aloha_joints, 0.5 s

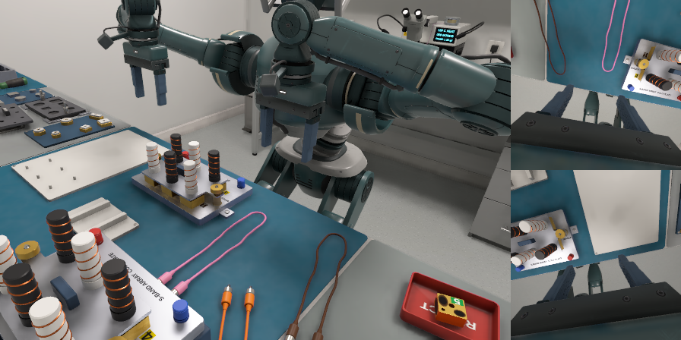R joints 119 57 -88 118 -64 104 -115, 355 -223 165, 1 0 -100, 0 -100 0, 80. L joints 113 50 -82 119 -64 104 -106, 347 179 158, 1 0 -100, 0 -100 0, 80. Torso joints 273. Base. Camera 822 506 430, -67 -56 -49, -65 76 3
[1.975, 0.866, -1.440, 2.076, -1.122, 1.811, -1.858, 0.72, 2.071, 0.989, -1.544, 2.054, -1.115, 1.818, -2.013, 0.72, 0.273, 0.000, 0.000, 0.000]

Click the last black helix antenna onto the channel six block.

[1.975, 0.865, -1.440, 2.077, -1.122, 1.811, -1.857, 0.72, 2.062, 1.081, -1.534, 2.076, -1.132, 1.858, -2.077, 0.72, 0.273, 0.000, 0.000, 0.000]
